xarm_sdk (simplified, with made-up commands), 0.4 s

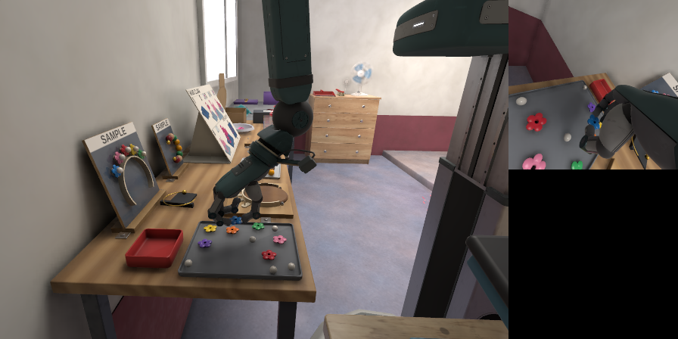R 452 197 41, 3 -5 -100, 87 49 0, 10, tips 17 28 106, 18 63 108, 6 43 71. Base. Camera 340 659 327, 15 -93 -34, -99 -17 1
arm.set_servo_cartesian([452.5, 197.2, 40.9, 179.9, 3.3, 119.4])
arm.set_gripper_position(88)
arm.move_thumb(17.3, 28.3, 106.2)
arm.move_index(17.6, 63.5, 108.1)
arm.move_middle(6.0, 43.1, 70.7)
base.move(0.0, 0.0, 0.0)

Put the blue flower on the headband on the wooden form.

arm.set_servo_cartesian([459.8, 98.7, 40.4, 184.5, 12.4, 122.3])
arm.set_gripper_position(78)
arm.move_thumb(17.2, 28.9, 105.8)
arm.move_index(17.7, 61.7, 107.5)
arm.move_middle(6.0, 43.1, 70.6)
base.move(-0.2, 0.0, 0.0)
